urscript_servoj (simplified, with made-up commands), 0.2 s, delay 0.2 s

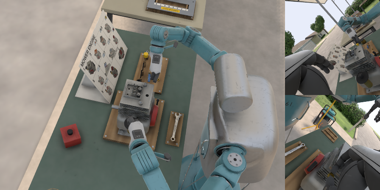R joints 80 55 -40 115 111 -89 -30, 437 -191 983, 0 4 -100, 1 100 4, 2, tips 18 34 106, 18 57 108, 6 45 63. L joints 106 65 -53 105 123 -73 -20, 479 211 1127, 13 -32 -94, -35 87 -34, 82, tips 15 2 125, 21 -96 126, 4 -96 125. Torso joints 186. Base. Camera 459 779 2169, 1 -59 -81, -99 -14 9
right: servoj([1.3938, 0.9569, -0.7030, 2.0045, 1.9339, -1.5484, -0.5170])
right: rq_move(249)
right: set_thumb([0.018, 0.034, 0.106])
right: set_index([0.018, 0.057, 0.108])
right: set_middle([0.006, 0.045, 0.063])
left: servoj([1.8471, 1.1319, -0.9310, 1.8331, 2.1459, -1.2727, -0.3440])
left: rq_move(36)
left: set_thumb([0.015, 0.002, 0.125])
left: set_index([0.021, -0.096, 0.126])
left: set_middle([0.004, -0.096, 0.125])
set_torso([0.186])
set_base([0.000, 0.000, 0.0000])

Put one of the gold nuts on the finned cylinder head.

right: servoj([1.5509, 0.6401, -0.7840, 1.7572, 1.9804, -1.7308, -0.7002])
right: rq_move(254)
right: set_thumb([0.018, 0.036, 0.105])
right: set_index([0.019, 0.053, 0.106])
left: servoj([1.8464, 1.1324, -0.9305, 1.8328, 2.1472, -1.2724, -0.3447])
